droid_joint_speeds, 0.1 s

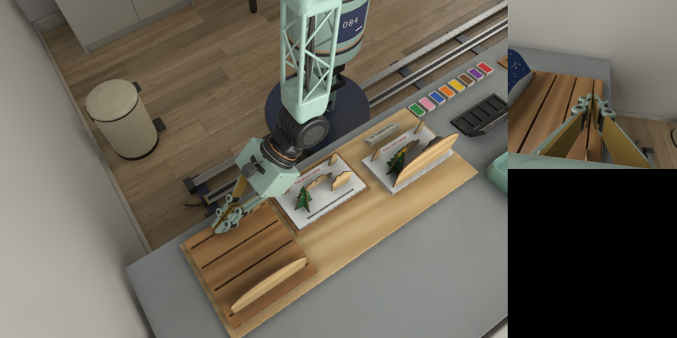R joints 45 56 117 50 -41 -7, 494 -711 60, -1 -71 -70, -100 1 0, 3. Torso joints 149. Camera 895 -783 965, -47 21 -86, 54 84 -8

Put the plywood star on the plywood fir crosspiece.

[0.00, 0.00, 0.00, 0.00, 0.00, 0.00, 1.00, 0.000]
